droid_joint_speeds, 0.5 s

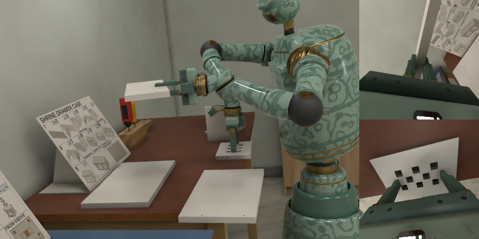R joints 114 -2 -119 112 110 -69 139, 343 37 829, 1 0 -100, -16 -99 0, 100. L joints 46 71 -32 132 19 -55 -4, 581 311 1116, 100 -9 1, 1 1 -100, 17. Torso joints 254. Base. Camera 432 1663 1297, 7 -98 -21, -99 -5 -11

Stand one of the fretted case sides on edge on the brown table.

[0.02, -0.08, 0.01, 0.08, -0.05, 0.03, 0.17, 0.09, 0.00, 0.00, 0.00, 0.00, 0.00, 0.00, 0.00, 1.00, 0.000, 0.000, 0.000, 0.000]
